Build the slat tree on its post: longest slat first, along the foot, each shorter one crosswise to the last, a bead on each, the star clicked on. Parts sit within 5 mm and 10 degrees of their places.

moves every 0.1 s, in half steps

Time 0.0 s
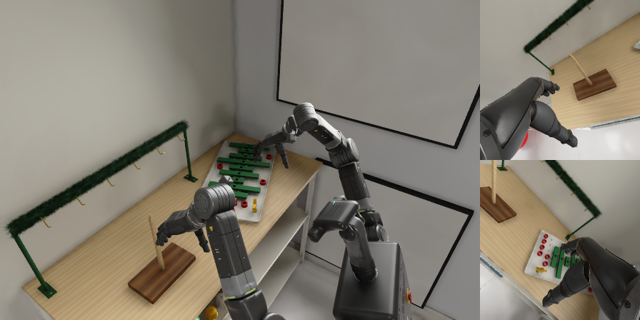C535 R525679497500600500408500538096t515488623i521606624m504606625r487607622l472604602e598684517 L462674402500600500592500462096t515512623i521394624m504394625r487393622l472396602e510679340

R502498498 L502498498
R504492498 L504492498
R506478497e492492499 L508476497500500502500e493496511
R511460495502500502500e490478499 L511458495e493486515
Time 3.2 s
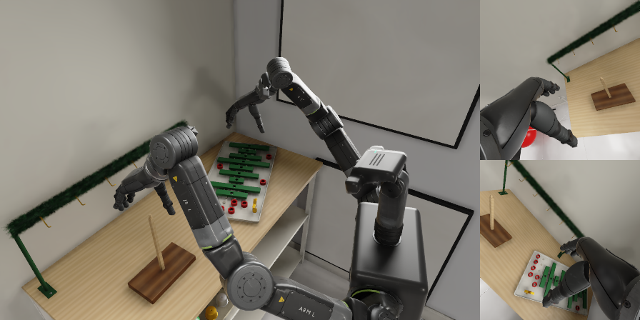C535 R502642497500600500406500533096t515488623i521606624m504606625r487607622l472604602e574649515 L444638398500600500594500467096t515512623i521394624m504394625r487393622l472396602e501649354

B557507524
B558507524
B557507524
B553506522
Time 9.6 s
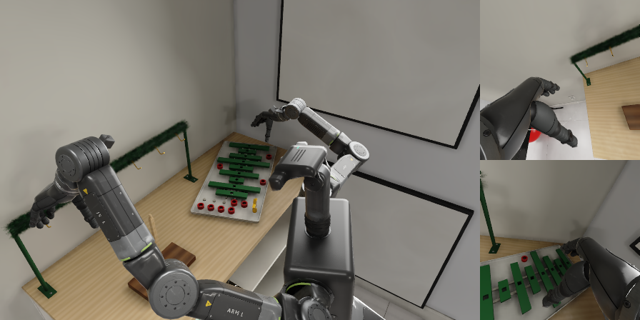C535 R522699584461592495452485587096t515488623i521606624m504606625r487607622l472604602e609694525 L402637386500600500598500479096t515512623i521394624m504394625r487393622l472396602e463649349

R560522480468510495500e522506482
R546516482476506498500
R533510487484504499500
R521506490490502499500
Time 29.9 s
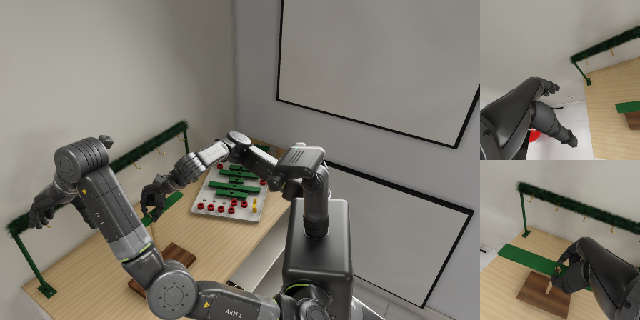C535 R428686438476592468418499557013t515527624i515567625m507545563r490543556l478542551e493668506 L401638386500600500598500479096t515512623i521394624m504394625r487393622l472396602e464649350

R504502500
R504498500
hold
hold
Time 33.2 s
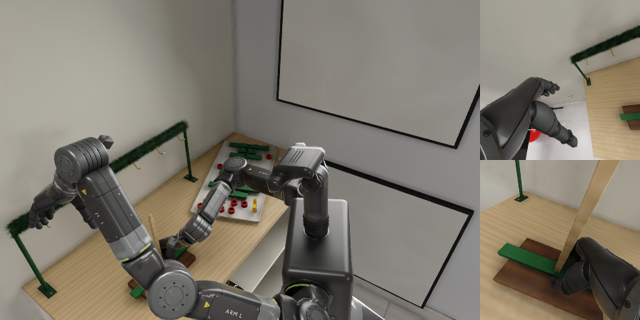C535 R428748439476592468418499557020t515523624i515572626m507545564r490542557l478541552e494700511 L401638386500600500598500479096t515512623i521394624m504394625r487393622l472396602e464649350

Ri500500499m500499507r500499507l501498504
Rm500500505l501498503
Rr500500504l501499503
Rr500500502
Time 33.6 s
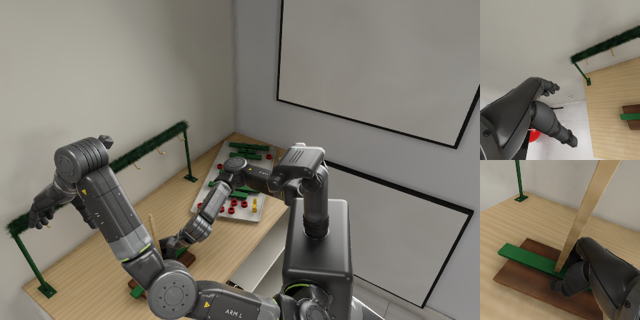C535 R428748438476592468418499557023t515519624i515573625m507543573r490541565l479539558e494700511 L401638386500600500598500479096t515512623i521394624m504394625r487393622l472396602e464649350

Rm500500501r500500502l500500501
Rt499499501l500500501
Rt499500501l500500501
R505490507
R512478517
R523464536500502500500t500501500
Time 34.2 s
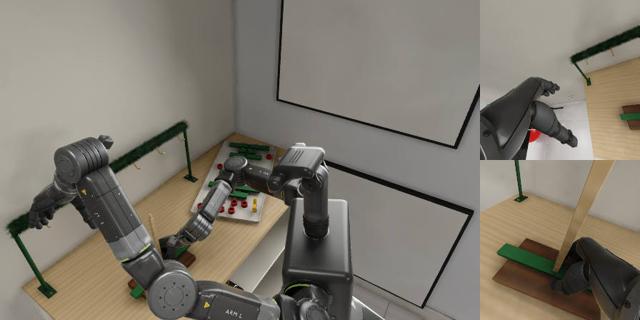C535 R428746440476592468418499557023t515519625i515573625m507543574r490541566l478538559e495699512 L401638386500600500598500479096t515512623i521394624m504394625r487393622l472396602e464649350

R533456557500506500500
R539458580500510500500e555474559
R541466598498516500500e570476567
R542474610498520500500e582482570
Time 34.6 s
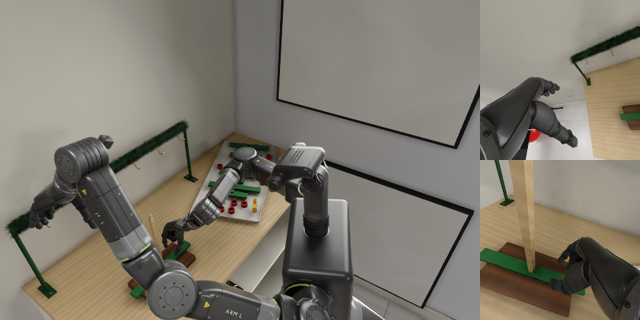C535 R435739454474592469421499562023t515520625i515573625m507543574r490541566l478538559e505695523 L401637386500600500598500479096t515512623i521394624m504394625r487393622l472396602e464649350

R541484616498522500500e588490565
R539490618500522500500e591492559
R537494618500524500500e593494553
R537496620500524500500e594496545
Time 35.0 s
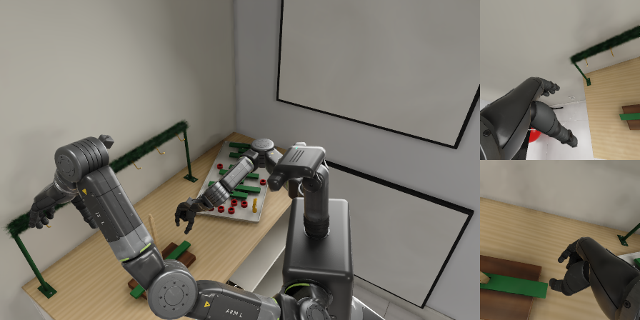C535 R442737477470591472431499573023t515520625i515573625m507543574r490541566l478538559e522693535 L401638386500600500598500479096t515512623i521394624m504394625r487393622l472396602e464649350

R537498620500524500500e595496537
R537502620500524500500e592496529
R537504618500526500500e590496525
R534512612498524500500e583500518
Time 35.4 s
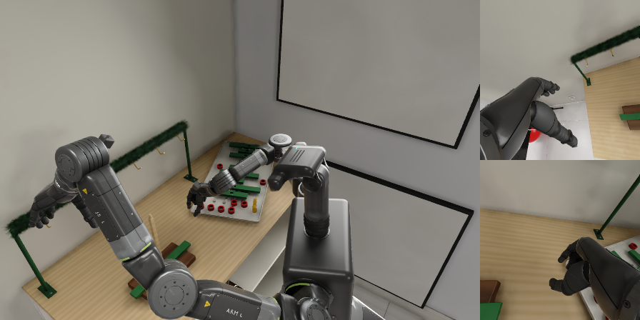C535 R449737500465591477444500583023t515520625i515573625m507543574r490541566l478538559e541692541 L401637386500600500598500479096t515512623i521394624m504394625r487393622l472396602e464649350

R531520601498522502500e571500511
R524526583500518502500
R519526558500514500500
R511520533500508500500
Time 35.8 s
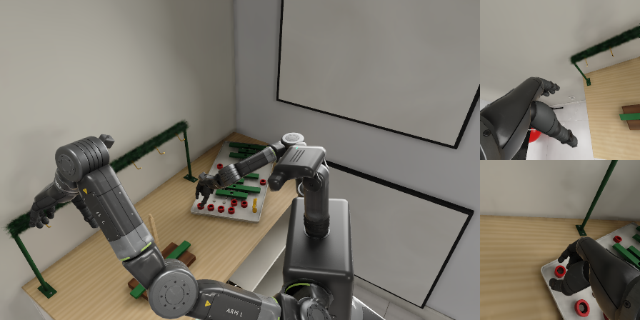C535 R454742518462591481455500589022t515520625i515573625m507543574r490541566l478538559e552693543 L401637387500600500598500479096t515512623i521394624m504394625r487393622l472396602e464649350

R507510513
hold
hold
hold
hold
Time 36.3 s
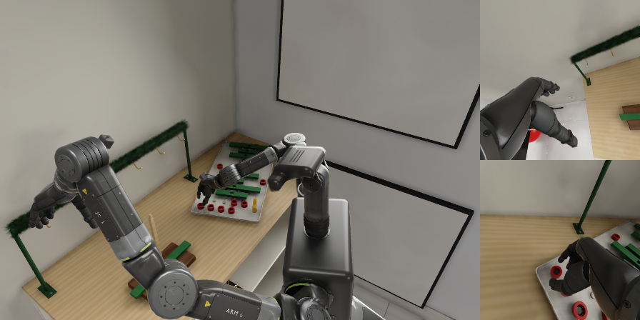C535 R455744520462591481456500590022t515520625i515573625m507543574r490541566l478538559e554693543 L401638386500600500598500479096t515512623i521394624m504394625r487393622l472396602e464649350

hold
R500496496
R498496496
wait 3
R497508506
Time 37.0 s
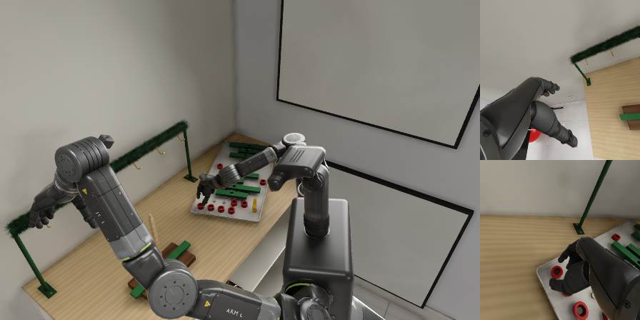C535 R454743519462591481456500590022t515520625i515573625m507543574r490541566l478538559e553693543 L401637387500600500598500479096t515512623i521394624m504394625r487393622l472396602e464649350

R495520514
R495532514
R499534506
R500530498
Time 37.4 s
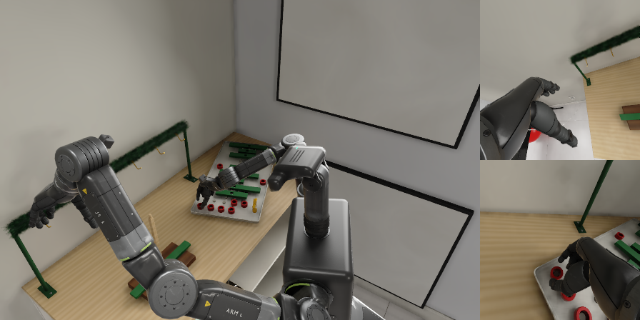C535 R453748522462591481456500590022t515520625i515573625m507543574r490541566l478538559e553694543 L401637387500600500598500479096t515512623i521394624m504394625r487393622l472396602e464649350

R502522498
R502510498
hold
R502498498
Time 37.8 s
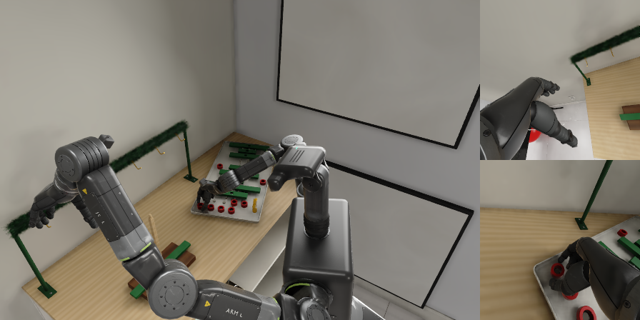C535 R453752522462591481456500590022t515520625i515573625m507543574r490541566l478538559e553695543 L401637387500600500598500479096t515512623i521394624m504394625r487393622l472396602e464649350

Rt500505499i500499500
Rt500507499i500497500
hold
Rt500504500i500496500
Rt500503500
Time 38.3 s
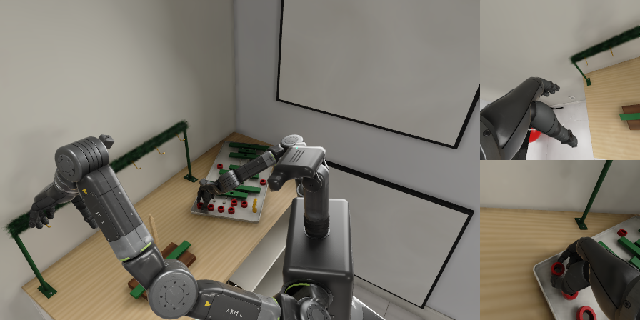C535 R453752522462591481456500590015t515526624i515570625m507543574r490541566l478538559e553695543 L401637386500600500598500479096t515512623i521394624m504394625r487393622l472396602e464649350

Rt500503500i500496500
Rt500501500i500498500
Rt501506499i501494499m500500499r500500498l501501499
Rt501510497i502490497m500500497r500500497l501501497
hold
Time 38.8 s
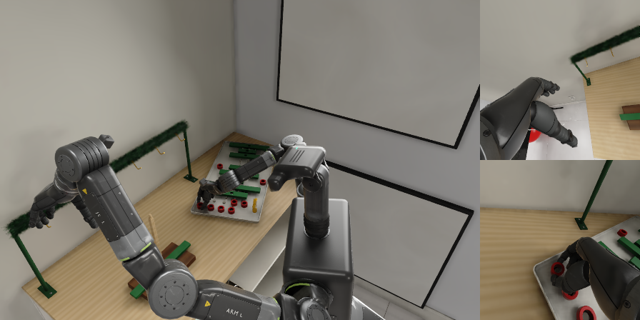C535 R453752522462591481456500590012t515528624i516568625m507543572r490541564l479539557e553695543 L401637387500600500598500479096t515512623i521394624m504394625r487393622l472396602e464649350

Rt501511497i501489498m500500497r500500497l501500497
Ri501490498m500500497r500500497
Rm500500497l500500498
Rm500500497r500500497l500500498
hold
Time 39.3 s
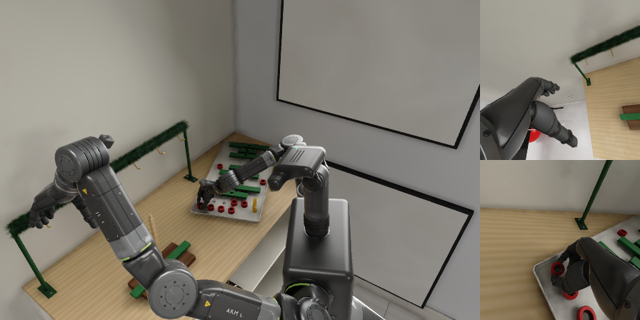C535 R453752522462591481456500590012t515528624i515568625m507543567r490540560l479539554e553695543 L401637387500600500598500479096t515512623i521394624m504394625r487393622l472396602e464649350

Rm500500497r500501497l500501498
R500488498
R500470498
R499446492502498500500m500501498r500501498l500501499
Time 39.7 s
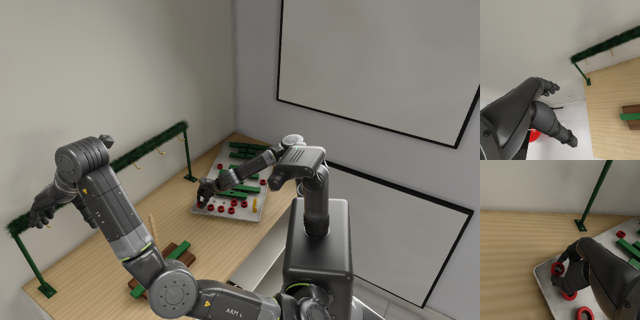C535 R453749522462591481456500590012t515529624i515568625m507543565r490541558l479540552e553695543 L401638387500600500598500479096t515512623i521394624m504394625r487393622l472396602e464649350

R496428480500494500500
R490414461500488500500
R483408442500482500500m500501499r499501499l500501499
R479408428500478500500e460478496
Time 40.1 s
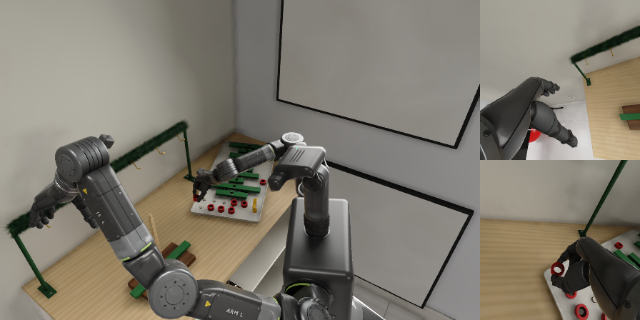C535 R451733514463591478449500586013t515529624i515568625m507545563r490542556l478542551e551692543 L401637386500600500598500479096t515512623i521394624m504394625r487393622l472396602e464649350

R477410420500476500500e450476493
R476414415500474500500e445476491
R474416413500472500500e443472489
R474418415500472500500e435472482
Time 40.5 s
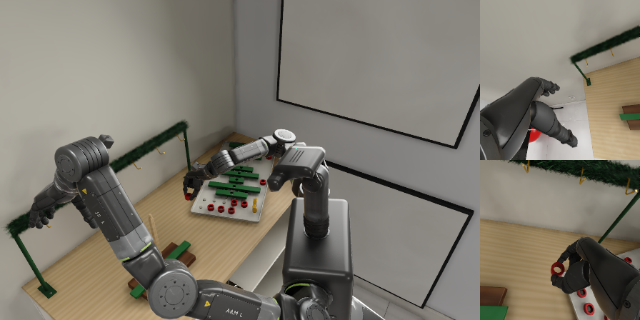C535 R446717498468591472435500576013t515529624i515568625m507545563r490543556l478542551e541687541 L401637387500600500598500479096t515512623i521394624m504394625r487393622l472396602e464649350

R474418413500474500500e434468480
R474422411500474500500
R472422411500472502500
R472420411500472502500
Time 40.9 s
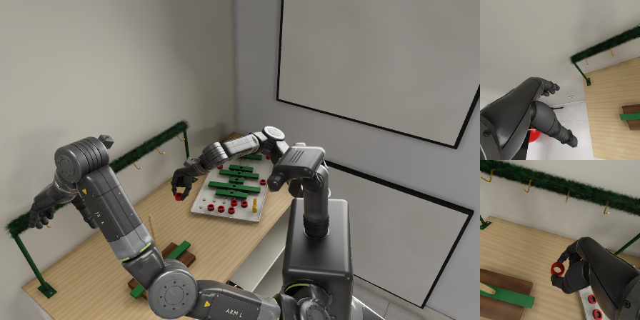C535 R441704483473591468424500565013t515529624i515568625m507545563r490543556l478542551e528681537 L401638386500600500598500479096t515512623i521394624m504394625r487393622l472396602e464649350

R474420409500472502500
R474422409500472500500
R473426407500472500500e436458454
R471430407500472500500e438458450
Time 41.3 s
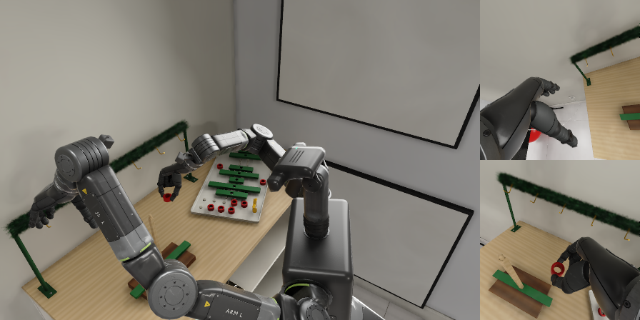C535 R435688463480591463412500547013t515529624i515568625m507545563r490543556l478542551e515674529 L401637386500600500598500479096t515512623i521394624m504394625r487393622l472396602e464649350

R471434405498472502500e439460446
R471446403498472502500
R473462405500474502500
R477480420500478500500
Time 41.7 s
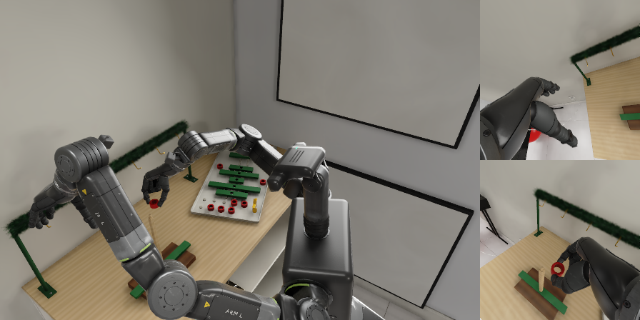C535 R429679445487591460405500530013t515529624i515568625m507545563r490543556l478542551e503668518 L401638386500600500598500479096t515512623i521394624m504394625r487393622l472396602e464649350

R482492438500484500500
R490498461498490502500
hold
R500498496
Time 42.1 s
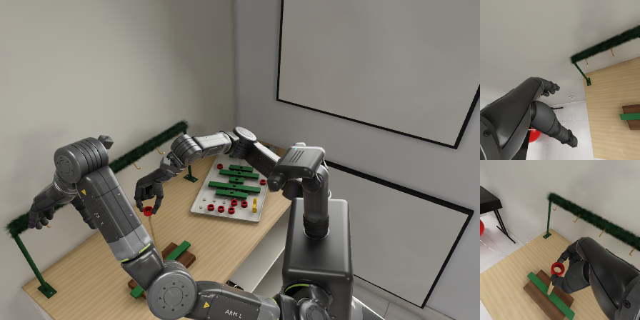C535 R427679438489590458403500524013t515529624i515568625m507545563r490543556l478542551e498667512 L401638386500600500598500479096t515512623i521394624m504394625r487393622l472396602e464649349

R502498500500500500500
hold
hold
R504500500
R504504500
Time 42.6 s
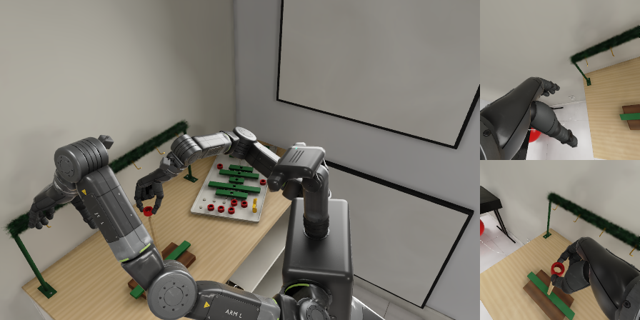C535 R427679438489590459403500524013t515529624i515568625m507545563r490543556l478542551e498667512 L401638386500600500598500479096t515512623i521394624m504394625r487393622l472396602e464649349

R504508500502500500500
R504510500
R502510500
R502510500
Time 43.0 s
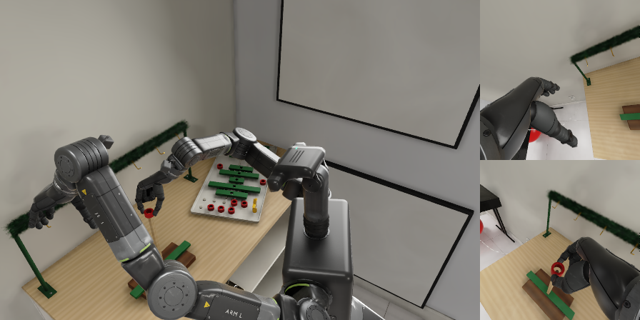C535 R427681438489591459403500524013t515529624i515568625m507545563r490543556l478542551e498668513 L401638386500600500598500479096t515512623i521394624m504394625r487393622l472396602e464649349

R502510500
R504510498
R502510498
R502510500
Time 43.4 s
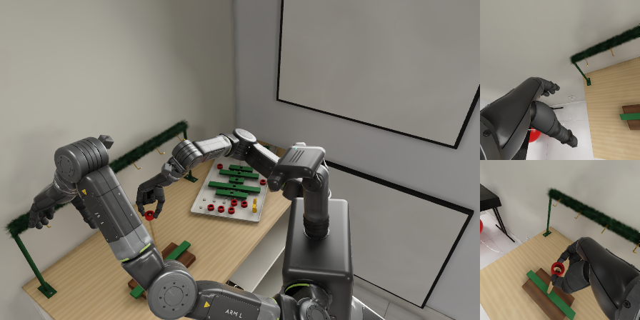C535 R427684438489591459403499524013t515529624i515568625m507545563r490543556l478542551e498669513 L401637386500600500598500479096t515512623i521394624m504394625r487393622l472396602e464649349

R502512500
R502512500e502500502
R502510500
hold
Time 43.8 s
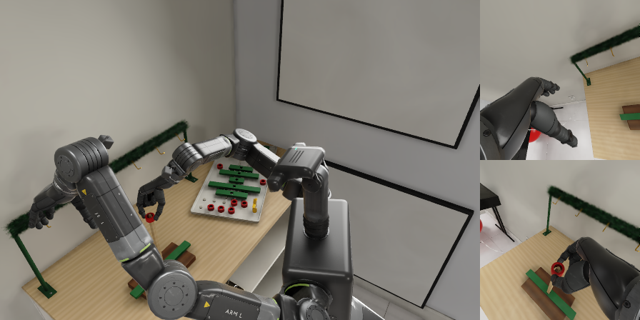C535 R427686438489591459403500524013t515529624i515568625m507545563r490543556l478542551e499670514 L401638386500600500598500479096t515512623i521394624m504394625r487393622l472396602e464649350

hold
hold
hold
hold
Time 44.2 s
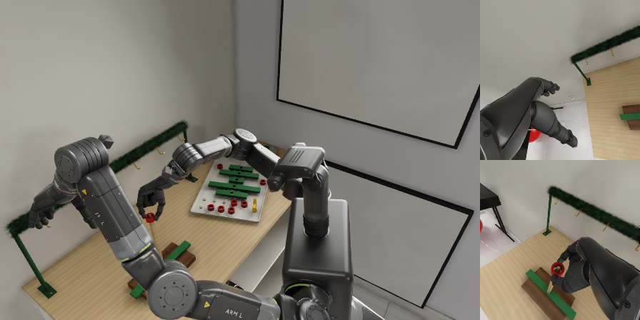C535 R427686438489591459403500524013t515529624i515568625m507545563r490543556l478542551e499670514 L401637386500600500598500479096t515512623i521394624m504394625r487393622l472396602e464649350

R504498500
hold
hold
R502498500
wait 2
